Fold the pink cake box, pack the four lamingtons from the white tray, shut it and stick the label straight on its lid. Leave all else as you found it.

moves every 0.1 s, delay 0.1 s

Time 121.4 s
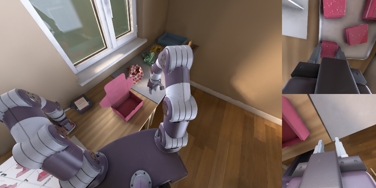C554 R519656365500600500577500564040e525548318 L358679302488598483418500558048e395567284

hold
hold
L502473500500502500500
L507448499500504500497
L520447498500509500496
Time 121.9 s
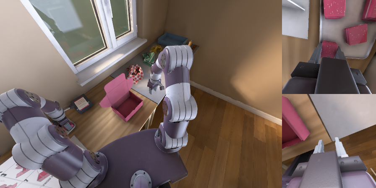C554 R519657365500600500577500564040e526548317 L358675302488598483419500559046e397564283

L533460498500516500500
L544472499500522499500
L551482499499526499500
L553489499499528499500
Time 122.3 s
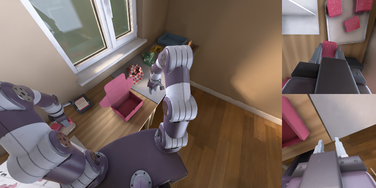C554 R519656365500600500577500564040e525548318 L371657302484598487434499575043e411549276

L552494500500529499500
L552497502500529499500
L552499503500529499500
L553500503500530498500
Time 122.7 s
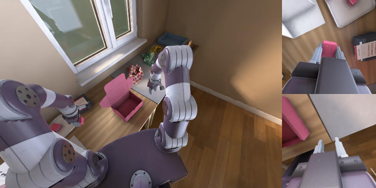C554 R519656365500600500577500564040e525548318 L393654303479598494471500596043e425542270

L553501503499530498500
L552501503499530499500
L552501503500529499500
L551501505500528498500e518497498
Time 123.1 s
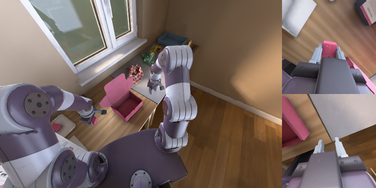C554 R519657365500600500577500564040e525548318 L416654305478597503516501599043e436540267

L550501510500526498500e517499504
Re500501501 L546501523500520498500e517502516
L542501536500514498500
L540502548500509498500
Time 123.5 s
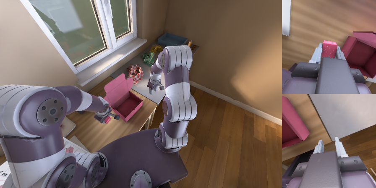C554 R519657365500600500577500564040e525549318 L436655311480598510550501587043e444540269

L538502555500506498500
L537502559500506499500
L536501559501505499500
L536501559501505499500
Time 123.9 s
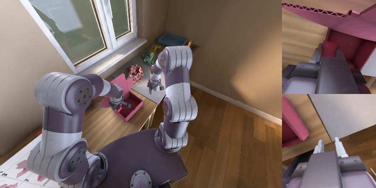C554 R519657365500600500577500564040e525549318 L453656333482598511559501580043e452547283

L533501555501505499500
L521501534
L508500512
hold
